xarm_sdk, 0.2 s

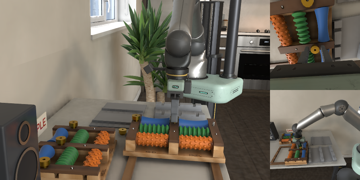R 630 242 93, 0 0 -100, -89 -46 0, 36. Base. Camera 1411 676 409, -77 -58 -26, -61 80 2
arm.set_servo_cartesian([629.8, 241.9, 93.4, 179.9, 0.1, -62.7])
arm.set_gripper_position(275)
base.move(0.0, 0.0, 0.0)

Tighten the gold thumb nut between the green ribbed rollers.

arm.set_servo_cartesian([630.0, 241.7, 93.5, 179.9, 0.1, -36.7])
base.move(0.0, 0.1, 0.0)
